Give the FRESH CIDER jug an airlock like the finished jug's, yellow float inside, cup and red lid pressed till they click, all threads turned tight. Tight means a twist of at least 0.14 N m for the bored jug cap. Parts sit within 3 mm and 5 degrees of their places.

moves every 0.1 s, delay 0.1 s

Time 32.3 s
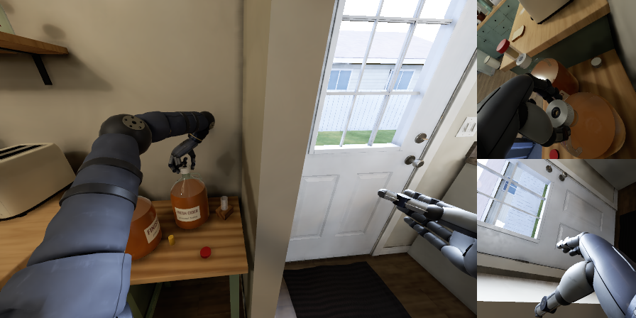C524 R574548310459499591586533539096t515488623i521606624m504606625r487607622l472604602e608609237 L442582401500600501592499540043t515483624i524426626m506426625r490460566l479461560e439527335

Li500501500m500502500
Lt501490499i499504499m500502499r500500499l500500499
Lt502480497i499507498m500506498r500500497l500500498
Lt502472494i498512497m500510496l501500497
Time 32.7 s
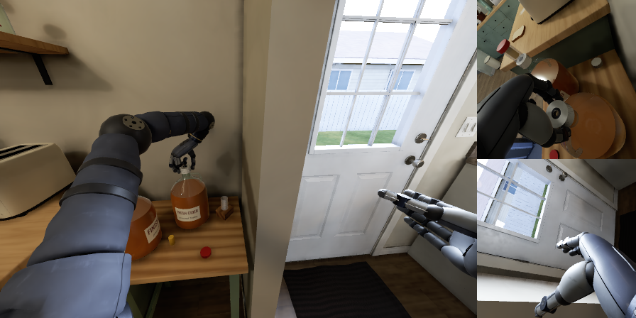C524 R574548310459499591586533539096t515488623i521606624m504606625r487607622l472604602e608609237 L442582401500600501592499540040t515484624i524429626m506429626r490460566l479461559e439527335

L500500500500501500500t502475494r500500497
L499500500500517500500t502474494i498514497m500512496r500500497l501499497
L499500501500536500500r500500497
L499500501500546500500t502475494r500500497l500500498
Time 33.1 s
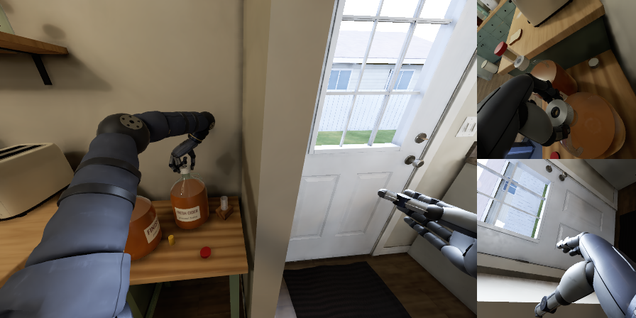C525 R574548310459499591586534539096t515488623i521606624m504606625r487607622l472604602e608609237 L442582401500600500593500536037t515481624i524429626m506429625r490460563l479461557e436526334

L499500501500548500500r500500497l500500498
L500500500500548500500
L500500500500548500500r500499497l500499498
L500500500500548499500
